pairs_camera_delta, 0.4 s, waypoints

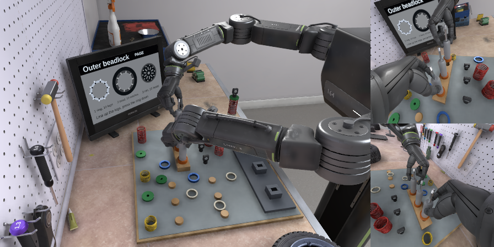R -27 -37 874, 30 90 30, -63 43 -65, 9, tips 13 24 105, 13 53 106, 6 37 55, -8 33 50, -18 34 45. L -9 56 790, 24 57 79, 78 38 -51, 14, tips 13 -21 105, 13 -58 105, 5 -37 62, -9 -33 56, -18 -33 50. Base. Camera 601, 3 -82 -57

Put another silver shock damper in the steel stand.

R: position x=+78 y=-5 z=-56 rotation rx=+0.0 ry=+0.0 rz=-0.1 grip=-9 thumb thumb_x=+1 thumb_y=+15 thumb_z=-4 index index_x=+3 index_y=-16 index_z=-6 middle middle_x=+0 middle_y=+0 middle_z=-2 ring ring_x=+0 ring_y=+1 ring_z=-2 little little_x=+0 little_y=+1 little_z=-2 | L: position x=+0 y=+2 z=+3 rotation rx=+0.0 ry=+0.0 rz=+0.0 grip=-14 thumb thumb_x=+0 thumb_y=-5 thumb_z=+0 index index_x=+0 index_y=+6 index_z=+0 middle middle_x=+0 middle_y=+0 middle_z=+0 ring ring_x=+0 ring_y=+0 ring_z=+0 little little_x=+0 little_y=+0 little_z=+0 | base forward=+0 left=+0 turn_left=+0.0
